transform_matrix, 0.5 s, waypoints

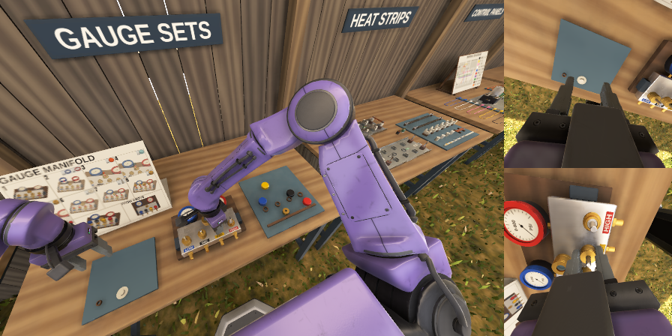R 420 -21 64, 0 0 -100, -95 -32 0, 27. L 427 306 143, 0 0 -100, 19 -98 0, 50. Base. Camera 124 -32 644, 64 -28 -72, -40 -92 0
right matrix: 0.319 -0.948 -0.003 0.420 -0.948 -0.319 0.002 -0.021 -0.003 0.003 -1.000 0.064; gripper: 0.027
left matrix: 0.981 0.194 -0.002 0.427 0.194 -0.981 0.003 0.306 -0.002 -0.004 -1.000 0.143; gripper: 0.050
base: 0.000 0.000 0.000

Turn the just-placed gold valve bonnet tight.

right matrix: 0.307 -0.952 -0.003 0.420 -0.952 -0.307 0.002 -0.022 -0.003 0.002 -1.000 0.064; gripper: 0.044
left matrix: 0.981 0.194 -0.002 0.427 0.194 -0.981 0.004 0.305 -0.002 -0.004 -1.000 0.143
